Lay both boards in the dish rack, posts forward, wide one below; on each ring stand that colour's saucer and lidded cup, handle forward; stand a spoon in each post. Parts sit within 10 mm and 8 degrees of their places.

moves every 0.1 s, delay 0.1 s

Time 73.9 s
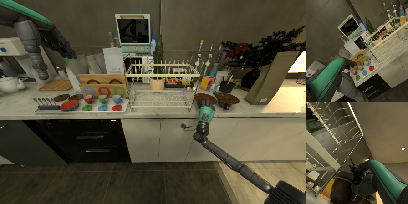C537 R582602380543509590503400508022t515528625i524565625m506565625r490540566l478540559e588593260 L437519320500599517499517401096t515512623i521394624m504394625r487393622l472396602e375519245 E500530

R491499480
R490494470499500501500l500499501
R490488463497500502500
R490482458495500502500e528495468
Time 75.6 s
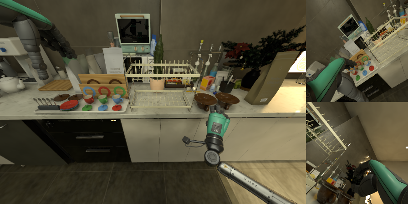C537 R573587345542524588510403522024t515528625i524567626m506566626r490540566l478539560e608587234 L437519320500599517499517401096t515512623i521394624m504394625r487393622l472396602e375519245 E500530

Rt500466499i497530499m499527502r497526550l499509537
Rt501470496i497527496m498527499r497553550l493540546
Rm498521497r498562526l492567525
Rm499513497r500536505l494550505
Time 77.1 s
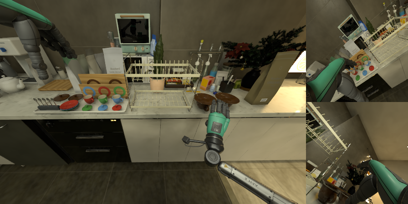C537 R572586344540528587511404526095t516492624i521601625m504604625r487605622l472602603e608587234 L437519320500599517499517401096t515512623i521394624m504394625r487393622l472396602e375519245 E500530

R483487498483498506500t499513500i500488500m500487500r500489500e501497506
R481486500482497507500t500513500i500488500m500488500r500489500l500494503e499498511
R480486503482497507500t500513500i500488500m500488500r500488500l500492503
R479487507482497506500t500513500i500488500m500488500r500488500l500490502
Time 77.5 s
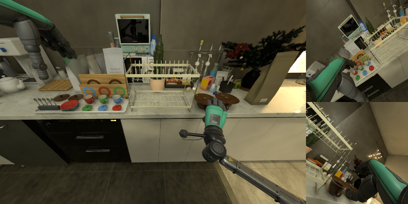C537 R565582344535550579518414547060t515510624i521583625m504587625r487589622l472594608e608586237 L437519320500599517499517401096t515512623i521394624m504394625r487393622l472396602e375519245 E500530

R478486509482497506500t500511500i500489500m500488500r500488500l500489501
R479486507482496507500t500503500i500495500m500490500r500488500l500488500
R479486504482496507500t500501500i500496500m500495500r500495500l500489500
R481486499482497507500t500499500i500499500m499500500r500496500l500496500
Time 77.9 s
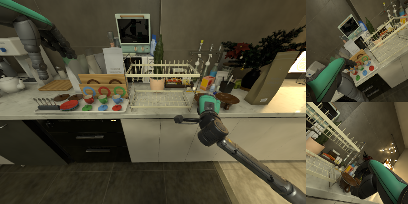C537 R556578346526571565523430568036t515521624i521572625m504572625r487574622l473578609e602589246 L437519320500599517499517401096t515512623i521394624m504394625r487393622l472396602e375519245 E500530

R482484496482497506500t501509499i500494499m500499500l500497500e482497532
R485482492482496506500t500501500i500499500m500498500
R487478490482495506500t500506499i500497500l500498500
R490473486482495506500t500498500i500502500
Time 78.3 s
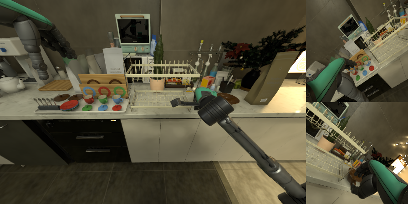C537 R549572344516587546525451584030t515525624i521568625m504571625r487571622l472574609e595589259 L437519320500599517499517401096t515512623i521394624m504394625r487393622l472396602e375519245 E500530

R495466482482494506500i500502500
R502458479485493504500e493476531
R508453477488492503500e523451524
R514451476492493502500e542437511
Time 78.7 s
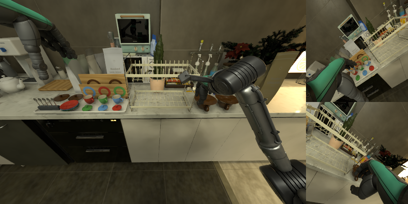C537 R548558336506596527520472594032t515524624i521570625m504570625r487571622l472573609e589583271 L437519320500599517499517401096t515512623i521394624m504394625r487393622l472396602e376519245 E500530

R520450477495493501500e544438499
R521450478497493501500e533447494
R521451480497493501500e526454492
R519451481497493501500e521457491
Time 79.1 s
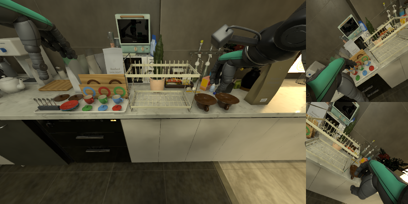C537 R554539327503598521510479597032t515523624i521570625m504570625r487571622l472573609e604559273 L437519320500599517499517401096t515512623i521394624m504394625r487393622l472396602e375519245 E500530

R518453482497493501500e517461490
R515462485498494501500e513469490
R512472489499496501500e508478492
R506486494e505490495
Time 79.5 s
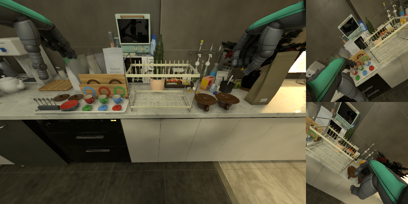C537 R561522320501598518502482598032t515523624i521570625m504570625r487571622l472573609e611544269 L437519320500599517499517401096t515512623i521394624m504394625r487393622l472396602e375519245 E500530

R502494498500499500500
hold
hold
hold
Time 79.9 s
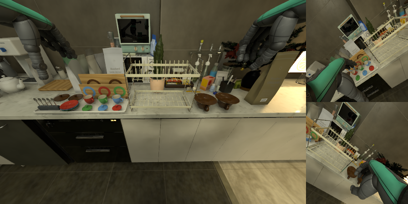C537 R562519319500598517500483598032t515523624i521570625m504570625r487571622l472573609e613541268 L437519320500599517499517401096t515512623i521394624m504394625r487393622l472396602e375519245 E500530

B501502500
B504507500
B508516500
B513525500
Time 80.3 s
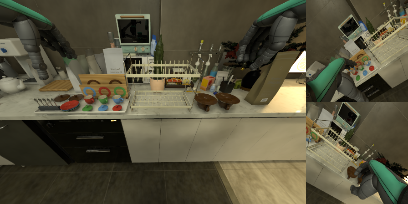C537 R562519319500598518501482598032t515523624i521570625m504570625r487571622l472573609e612541268 L437519320500599517499517401096t515512623i521394624m504394625r487393622l472396602e375519245 E500530

B518534500
B522541500
B526548500
B528553500
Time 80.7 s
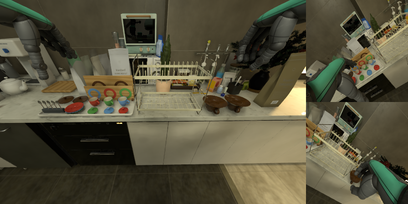C537 R562519319500598517501483598032t515523624i521570625m504570625r487571622l472573609e615541267 L437519320500599517499517401096t515512623i521394624m504394625r487393622l472396602e378519244 E500530

B531558501
B533562501
B535565501
B535566500
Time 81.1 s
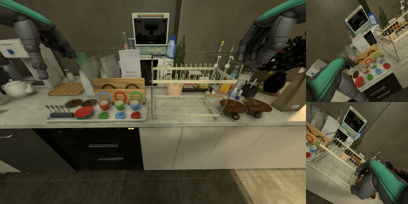C537 R562519319500598518501482598032t515523624i521570625m504570625r487571622l472573609e615541267 L437519320500599517499517401096t515512623i521394624m504394625r487393622l472396602e378519244 E500530

B535566500
B535565500
B534563500
B532560500
